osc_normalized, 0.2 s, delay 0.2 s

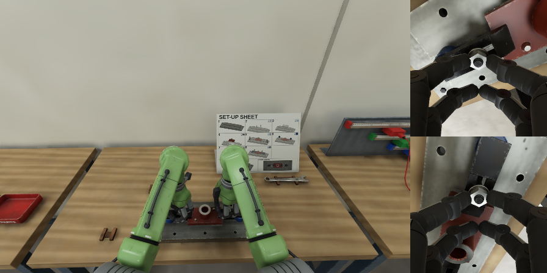R 511 -80 88, -3 6 -100, -94 -34 1, 13, tips 18 -14 147, 18 15 146, -18 7 144, -18 -8 144. L 500 87 87, -6 3 -100, -47 -88 0, 13, tips 18 14 146, 18 -15 146, -18 -7 144, -18 8 144. Base. Camera 121 -2 703, 81 -2 -58, -2 -100 0

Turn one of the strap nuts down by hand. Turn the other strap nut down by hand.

[0.043, -0.014, -0.001, -0.001, -0.001, -0.664, 1.00, 0.003, 0.015, -0.004, 0.000, -0.015, -0.010, 0.000, -0.017, -0.008, 0.000, 0.017, -0.005, 0.046, 0.019, -0.002, -0.003, 0.004, -0.709, 1.00, 0.000, -0.019, -0.005, 0.000, 0.017, -0.006, 0.000, 0.020, -0.008, 0.000, -0.020, -0.009, 0.000, 0.000, 0.000]
